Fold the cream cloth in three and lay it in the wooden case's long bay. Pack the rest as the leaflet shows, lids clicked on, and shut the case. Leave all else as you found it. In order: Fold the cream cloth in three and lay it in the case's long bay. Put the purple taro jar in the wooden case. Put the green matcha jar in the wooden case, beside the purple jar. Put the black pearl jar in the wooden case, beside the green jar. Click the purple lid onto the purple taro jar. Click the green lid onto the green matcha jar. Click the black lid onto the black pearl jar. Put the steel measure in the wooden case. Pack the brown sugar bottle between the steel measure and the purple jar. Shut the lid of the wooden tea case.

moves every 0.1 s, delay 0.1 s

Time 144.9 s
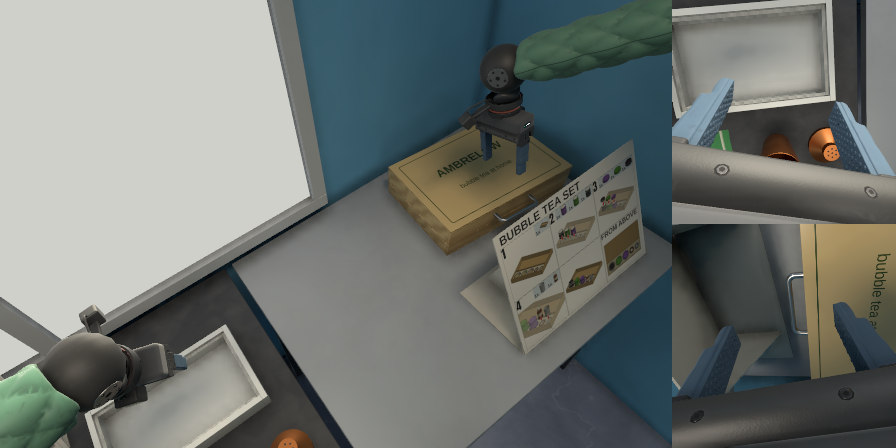C551 R575679426514597480444524579080e664566378 L409672315490594533596500529081e364573191

hold
hold
hold
hold
hold
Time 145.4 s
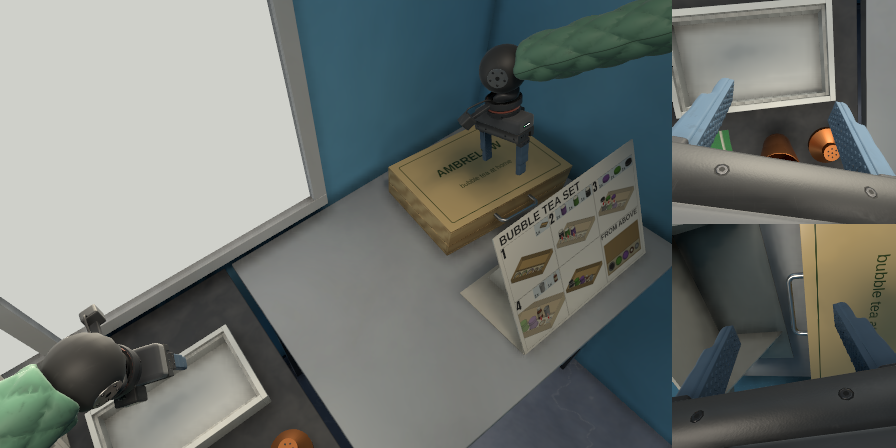C551 R575679426514597480444524579080e663566378 L409672315490594533596500529081e364573191

done
